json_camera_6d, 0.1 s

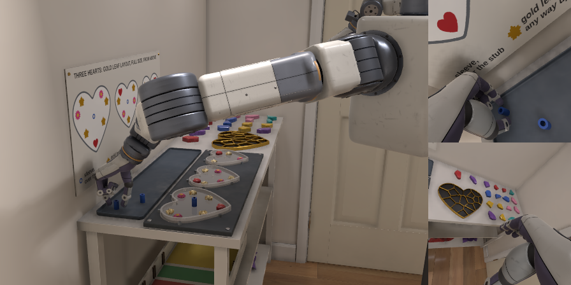R 425 -266 1521, -1 96 28, -69 -20 69, 96, tips 15 -12 123, 21 106 124, 4 106 125, -13 107 122, -28 104 102. L -246 147 1093, 0 96 27, 97 6 -22, 13, tips 15 -27 125, 15 -66 126, 7 -43 74, -10 -40 66, -22 -39 59. Base. Camera 456, 0 -96 -27
{"right": {"position": [0.425, -0.266, 1.521], "rotation": [-0.719, 0.188, -0.669, -0.695, -0.202, 0.690], "gripper": 0.096, "thumb": [0.015, -0.012, 0.123], "index": [0.021, 0.106, 0.124], "middle": [0.004, 0.106, 0.125], "ring": [-0.013, 0.107, 0.122], "little": [-0.028, 0.104, 0.102]}, "left": {"position": [-0.246, 0.147, 1.093], "rotation": [0.227, -0.268, 0.936, 0.974, 0.062, -0.218], "gripper": 0.013, "thumb": [0.015, -0.027, 0.125], "index": [0.015, -0.066, 0.126], "middle": [0.007, -0.043, 0.074], "ring": [-0.010, -0.040, 0.066], "little": [-0.022, -0.039, 0.059]}, "base": [0.000, 0.000, 0.000]}

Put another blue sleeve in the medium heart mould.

{"right": {"position": [0.425, -0.266, 1.521], "rotation": [-0.719, 0.188, -0.669, -0.695, -0.202, 0.690], "gripper": 0.096, "thumb": [0.015, -0.012, 0.123], "index": [0.021, 0.106, 0.124], "middle": [0.004, 0.106, 0.125], "ring": [-0.013, 0.107, 0.122], "little": [-0.028, 0.104, 0.102]}, "left": {"position": [-0.246, 0.147, 1.093], "rotation": [0.228, -0.268, 0.936, 0.974, 0.062, -0.219], "gripper": 0.011, "thumb": [0.015, -0.030, 0.125], "index": [0.015, -0.063, 0.126], "middle": [0.007, -0.044, 0.075], "ring": [-0.010, -0.040, 0.066], "little": [-0.021, -0.039, 0.059]}, "base": [0.000, 0.000, 0.000]}
